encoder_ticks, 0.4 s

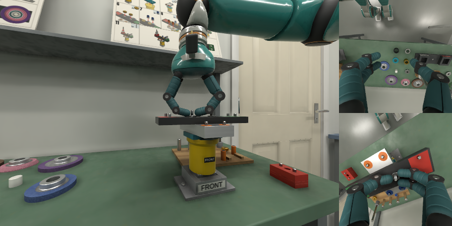R joints 120 72 -72 122 111 -92 16, 401 -150 149, 0 1 -100, 46 89 1, 8, tips 0 -14 129, 12 12 131, -12 12 130. L joints 144 90 -82 131 129 -96 -19, 320 210 233, 0 -1 -100, 4 100 -1, 64, tips 0 41 145, 12 -40 147, -12 -40 147. Torso joints 407. Base. Head -18 0. Camera 185 -28 158, 95 -31 0, -31 -95 0
3413,2865,1232,3436,3307,1000,2227,8,0,-14,129,12,12,131,-12,12,130,3688,3071,1119,3537,3515,959,1832,64,0,41,145,12,-40,147,-12,-40,147,407,0,0,2048,1843,2049

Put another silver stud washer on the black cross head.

3413,2865,1232,3436,3307,1000,2227,13,0,-17,129,12,15,131,-12,15,131,3688,3071,1119,3537,3515,959,1832,64,0,41,145,12,-39,147,-12,-39,147,407,0,0,2048,1844,2049
